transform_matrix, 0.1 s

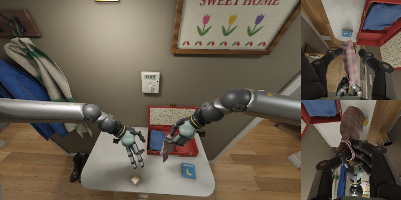R 407 -86 361, 0 53 -85, -100 0 0, 0, tips 0 -7 142, 23 7 145, 0 11 146, -23 9 145. L 401 59 286, 0 -62 -79, 100 0 0, 34, tips 0 26 145, 23 -103 129, 0 -25 147, -23 -102 129. Base. Camera 140 4 824, 77 4 -64, 5 -100 0
right matrix: 0.001 -1.000 0.004 0.407 -0.848 0.001 0.529 -0.086 -0.529 -0.003 -0.848 0.361; gripper: 0.000; thumb: 0.000 -0.007 0.142; index: 0.023 0.007 0.145; middle: 0.000 0.011 0.146; ring: -0.023 0.009 0.145
left matrix: 0.005 1.000 -0.001 0.401 0.788 -0.004 -0.616 0.059 -0.616 0.002 -0.788 0.286; gripper: 0.034; thumb: 0.000 0.026 0.145; index: 0.023 -0.103 0.129; middle: 0.000 -0.025 0.147; ring: -0.023 -0.102 0.129
base: 0.000 0.000 0.000

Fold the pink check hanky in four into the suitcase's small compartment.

right matrix: -0.001 -1.000 -0.001 0.409 -0.905 0.000 0.425 -0.092 -0.425 0.001 -0.905 0.357; thumb: 0.000 -0.005 0.141; middle: 0.000 0.008 0.145
left matrix: 0.005 1.000 -0.002 0.400 0.788 -0.005 -0.615 0.075 -0.615 0.002 -0.788 0.287; gripper: 0.037; thumb: 0.000 0.028 0.145; middle: 0.000 -0.027 0.147; ring: -0.023 -0.103 0.129
